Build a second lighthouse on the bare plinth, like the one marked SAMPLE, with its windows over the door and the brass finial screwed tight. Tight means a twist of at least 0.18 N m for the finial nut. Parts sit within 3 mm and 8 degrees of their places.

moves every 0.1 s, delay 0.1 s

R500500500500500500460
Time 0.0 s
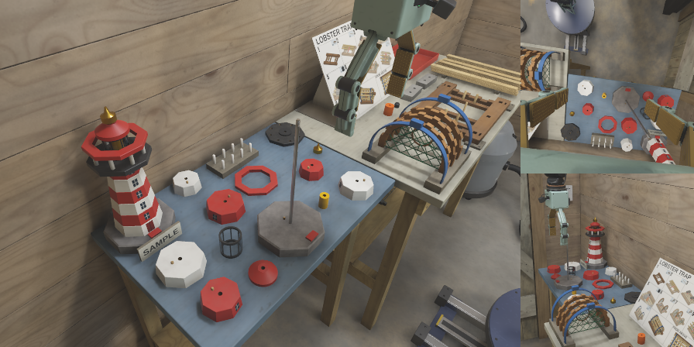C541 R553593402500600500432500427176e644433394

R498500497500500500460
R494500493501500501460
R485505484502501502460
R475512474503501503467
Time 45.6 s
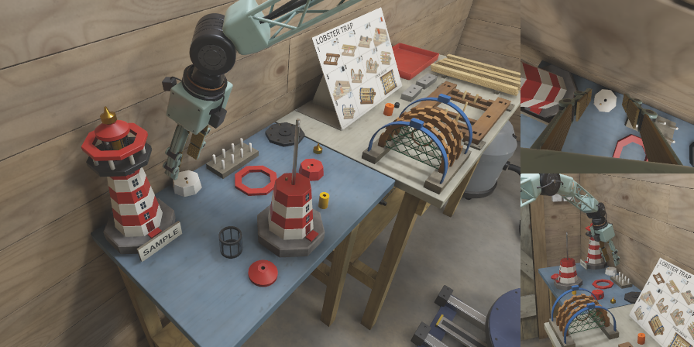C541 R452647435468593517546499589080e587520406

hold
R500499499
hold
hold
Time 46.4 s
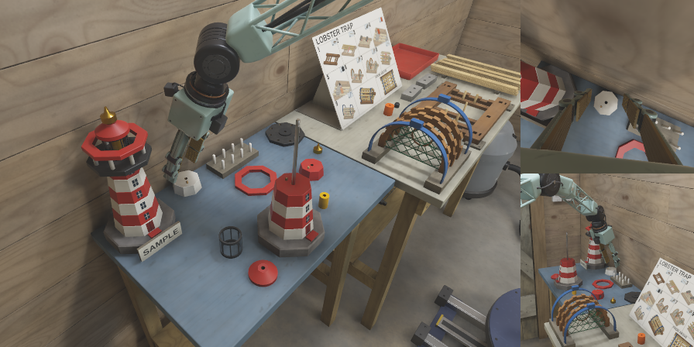C541 R452649435465592518545500589080e587521406

R499523500
R500521500
R500515500
R500506500
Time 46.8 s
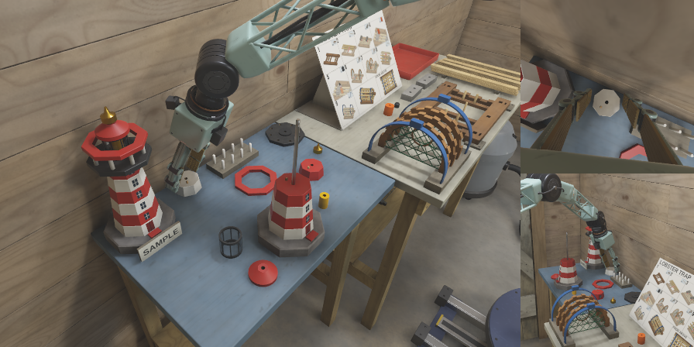C541 R452658435466592518545500589080e585527406

hold
hold
hold
R500500500500499500467
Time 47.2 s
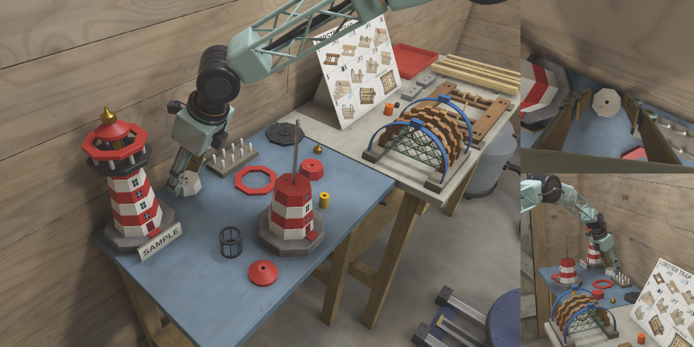C541 R452659435465592518545500589080e585528406

hold
hold
hold
hold
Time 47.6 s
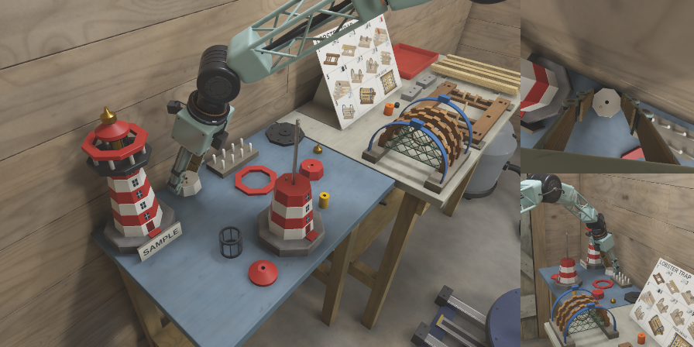C541 R452659435465592518544500590069e585528406

hold
R500498500
R500492500
R501483500500501500500
R504468498500505500500
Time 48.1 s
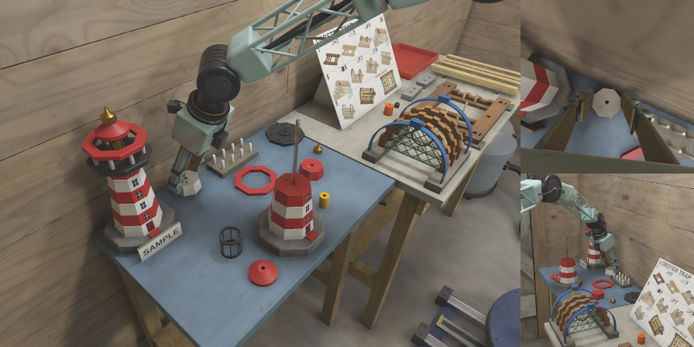C541 R452659435465592518544500590068e585527406

R508456495499511499500
R513452492500519499500
R518456490500525498500
R521461488501529498500
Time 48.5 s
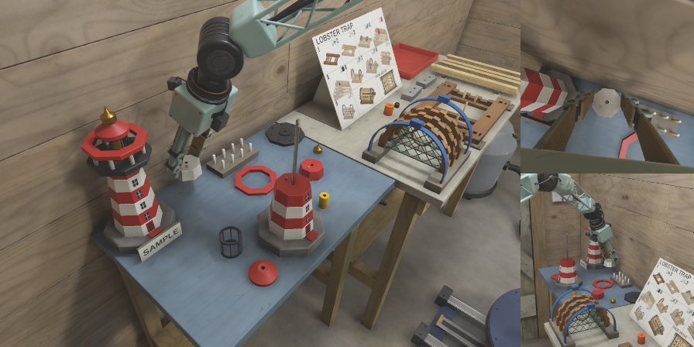C541 R455643433466592521557502582068e589514403

R522460488501531498500
R522460487501533498500
R523461488501533497500
R523461487501533497500
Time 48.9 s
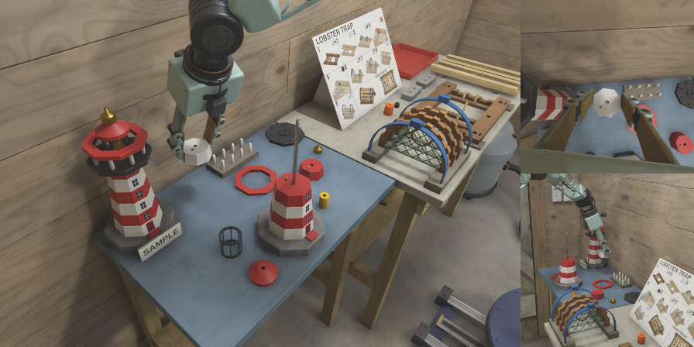C541 R463627428477592532585503552068e591504394

R523461487501532497500
R523461487501533497500
R523462487501533497500
R524463486501533497500
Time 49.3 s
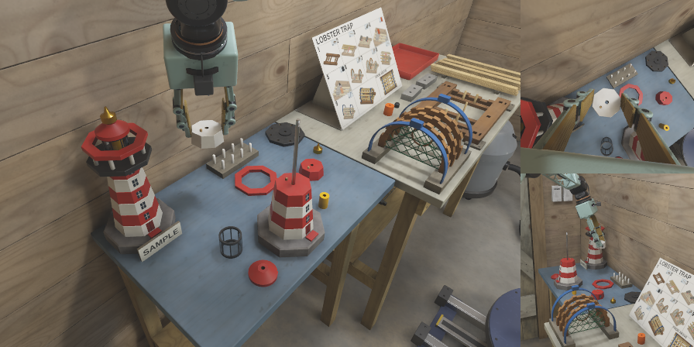C541 R472611423494592538600502510068e591503388

R526465486500533497500
R528467485500533498500
R530470484500532497500
R532472482500532497500
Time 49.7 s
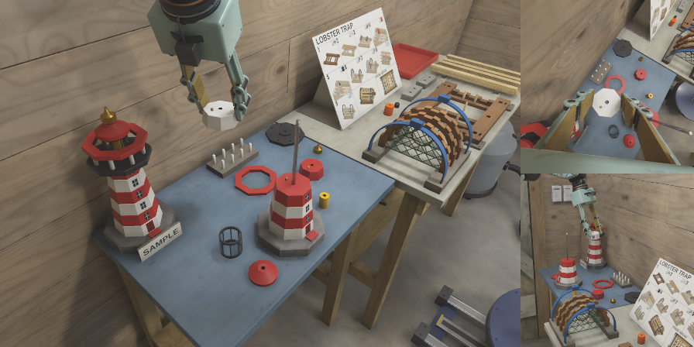C541 R482596417511593536594502465068e590505386

R533475482500533497500
R535477481499533497500
R537479480499533497500
R538481478498533497500
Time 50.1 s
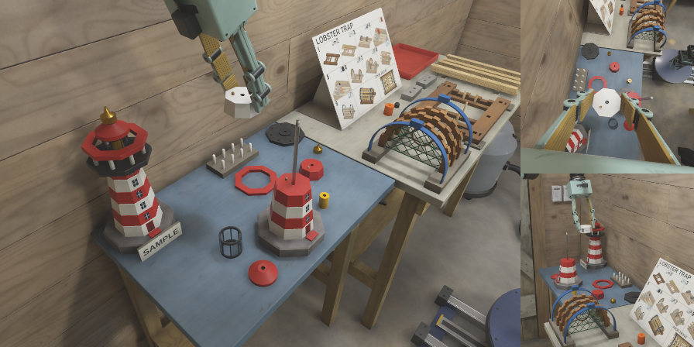C541 R495585410526593528569503428068e591503386

R538483478498532497500
R536486479498530498500
R533488481498528498500
R528492484498523499500
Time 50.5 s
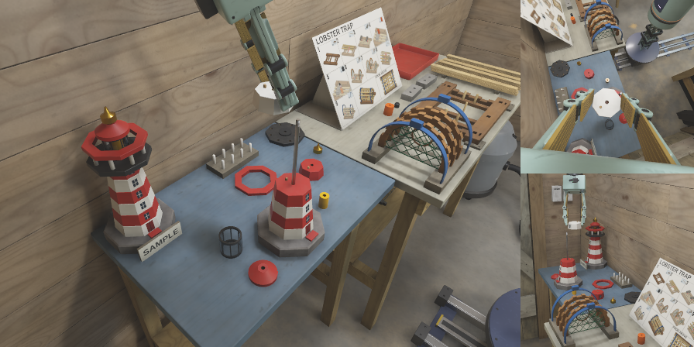C541 R510578401536592514532502405068e597490387

R521499488498519499500
R513504492498512499500
R506508496498506499500
R501506499
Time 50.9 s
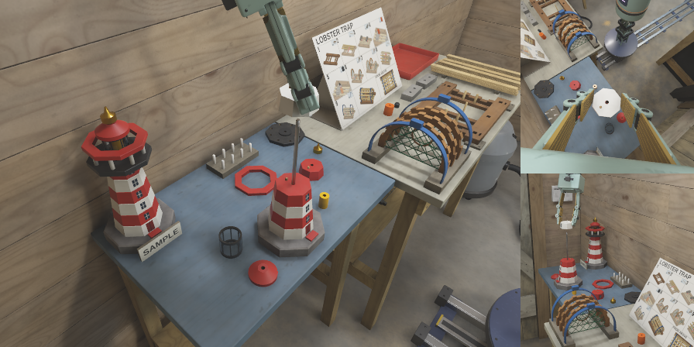C541 R519577395539592503506501400068e603479389

hold
hold
hold
hold
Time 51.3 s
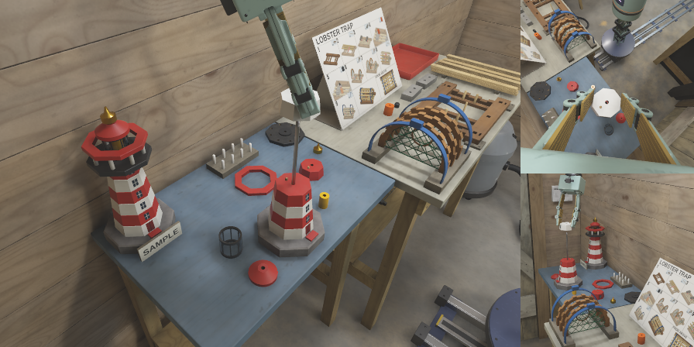C541 R519578395539592501504500400068e602480390

R500508500
R500514500
R500515500
R500510500
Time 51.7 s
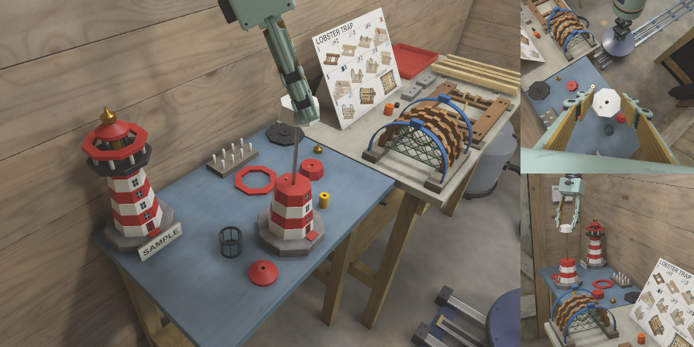C541 R519582395540592501504500400068e602481390

R500505500
hold
hold
hold
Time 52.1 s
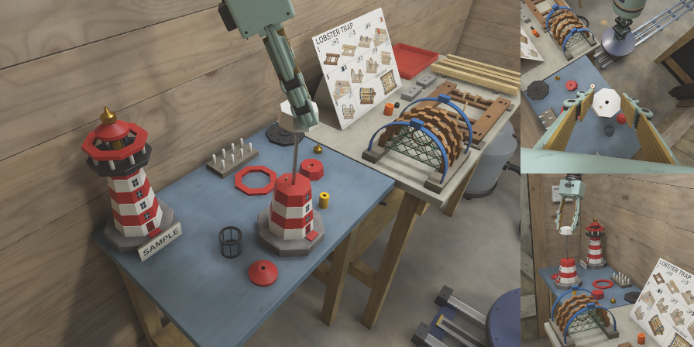C541 R519584395539592501504500400068e601482390

R500507500
R500517500
R500532500
R500542500
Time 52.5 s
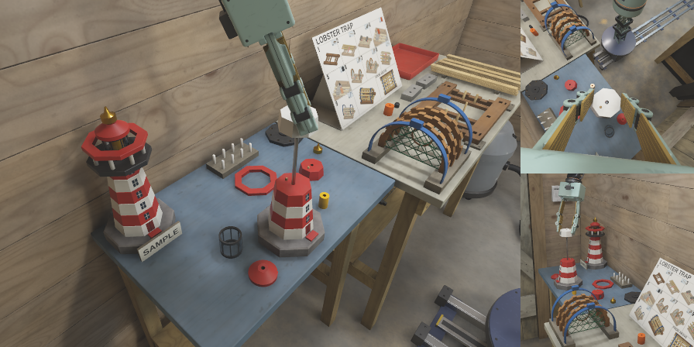C541 R519589395539592501504500400068e601482390

R500549500
R500549500
R500544500
R500538500
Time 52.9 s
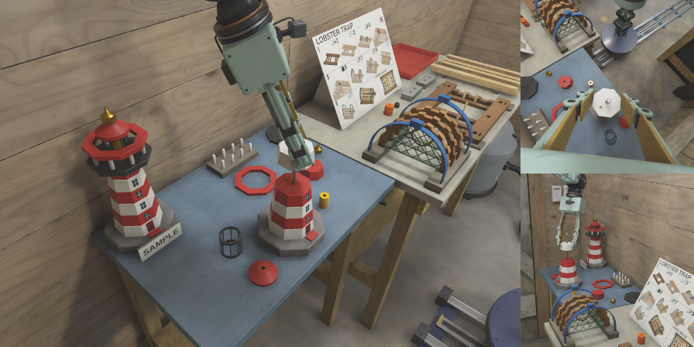C541 R519608395540591501504499400068e597490390

R500531500
R499524500
R500516500
R500510500
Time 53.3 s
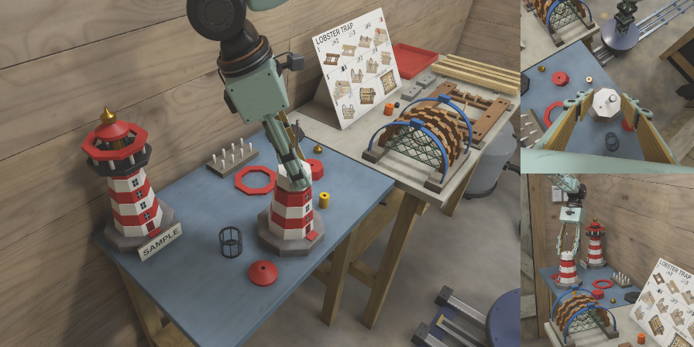C541 R519620395540592501504500400068e594496390

R500504500
R500501500
hold
hold
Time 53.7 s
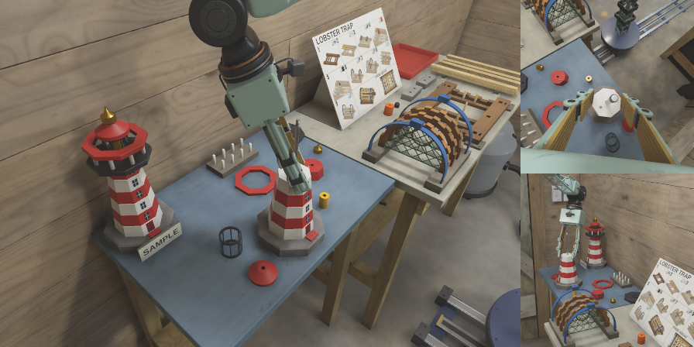C541 R519622395539592501504499400068e594497390

R500501500500500500514
hold
hold
hold
hold
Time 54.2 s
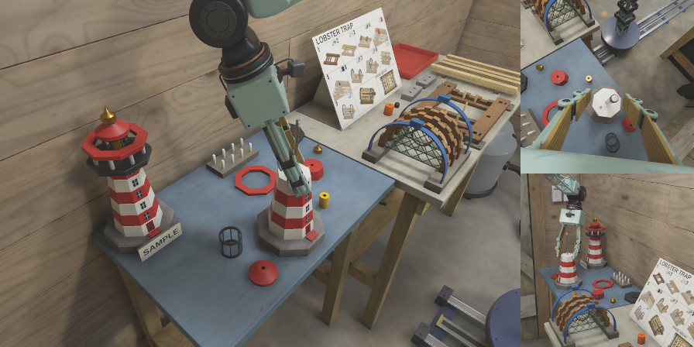C541 R519622395539592501504499400082e594497390

hold
R498496500
R494490499
R499482500500499501500
R513477502500499503500
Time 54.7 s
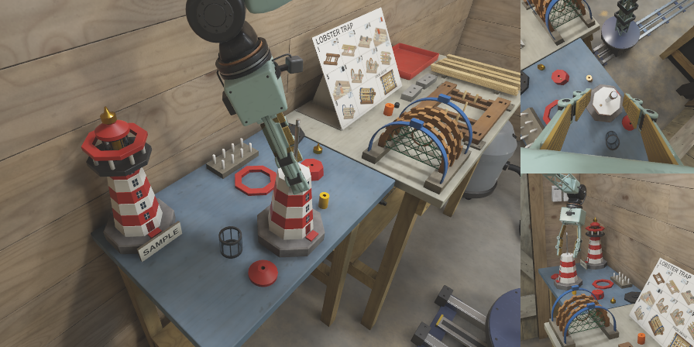C541 R518620395539592501504499400082e594497390

R529478506500499506500
R539488509500499507500
R542500514499499507500
R537511525499499508500
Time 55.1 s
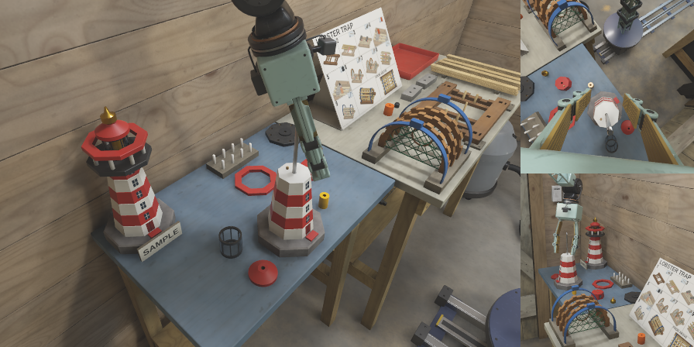C541 R530614397532595502506500400082e604478391

R527518537499499509500
R515524544499499509500
R506527547499499508500
R500528547500499508500
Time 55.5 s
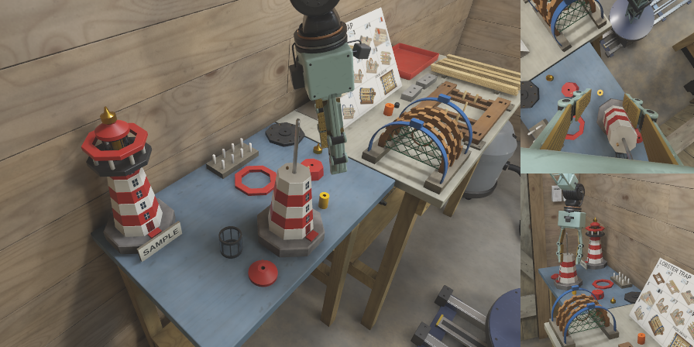C541 R540622412519598501508499400082e614464399

R496529547500499508500
R494529546500499508500
R494529545500500507500
R494528542501500507500
